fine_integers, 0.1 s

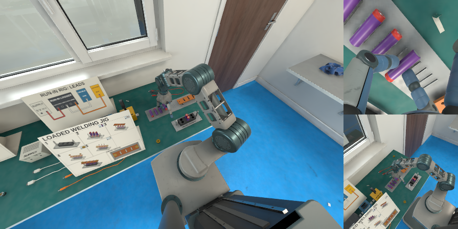R 525 -24 41, 0 0 -100, 11 -99 0, 14, tips 0 -17 158, 116 0 145, 0 16 158, -112 0 148. Base. Head -23 57. Camera 4 136 767, 50 -21 -84, -39 -92 0
52516,-2433,4119,-31349,-1669,-39,1390,0,-1656,15769,11558,0,14544,0,1634,15788,-11171,0,14782,0,0,0,-3987,10005

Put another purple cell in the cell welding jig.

52943,-3053,4865,-30819,-5958,-37,0,0,-1313,15622,11550,0,14449,0,997,15514,-11126,0,14773,0,-1,0,-3984,9992
